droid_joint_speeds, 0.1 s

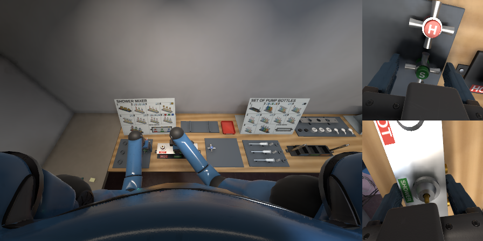R joints -38 6 96 0 -101 -52, 389 25 89, 0 0 -100, 100 0 0, 76. L joints 9 -5 97 0 -92 -9, 400 265 27, 0 0 -100, 0 -100 0, 78. Torso joints 828. Base. Head 0 57. Camera 100 0 890, 54 0 -84, 0 -100 0

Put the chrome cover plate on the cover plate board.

[0.00, 0.03, 0.30, 0.00, -0.32, 0.00, 0.36, 0.00, -0.02, 0.45, 0.00, -0.42, -0.04, 0.17, -0.001, 0.000, 0.000, 0.00, 0.00, 0.00]
